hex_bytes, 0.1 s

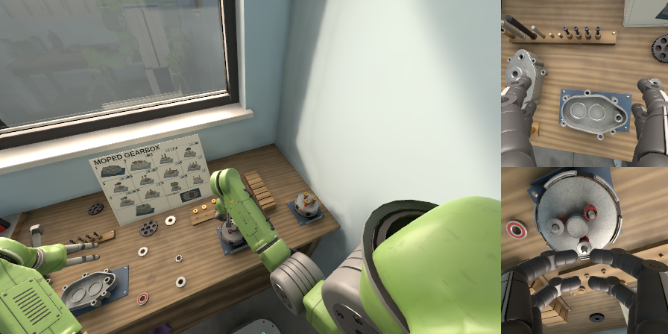R -75 687 396, -1 99 14, -100 0 -6, 12, tips 18 -15 131, 18 14 131, -18 11 130, -18 -13 131. L -554 608 197, -29 91 30, 89 15 43, 126, tips 18 74 147, 18 -74 147, -18 -74 147, -18 74 147. Base. Camera 773, 0 72 70, 100 0 0

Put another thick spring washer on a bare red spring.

71E7BC84E7D28016BBD708007D38018008208018008358008007D7800800800800800800800000800800800800800800800800800800800800800800800
